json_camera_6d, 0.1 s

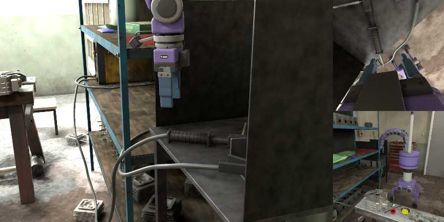R 10 -33 901, 4 95 30, -24 30 -92, 70. Base. Camera 470, -1 -96 -28
{"arm": {"position": [0.010, -0.033, 0.901], "rotation": [0.970, 0.039, -0.241, -0.241, 0.303, -0.922], "gripper": 0.070}, "base": [0.000, 0.000, 0.000]}

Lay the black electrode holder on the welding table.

{"arm": {"position": [0.006, -0.036, 0.898], "rotation": [0.969, 0.046, -0.242, -0.245, 0.289, -0.925], "gripper": 0.070}, "base": [0.000, 0.000, 0.000]}
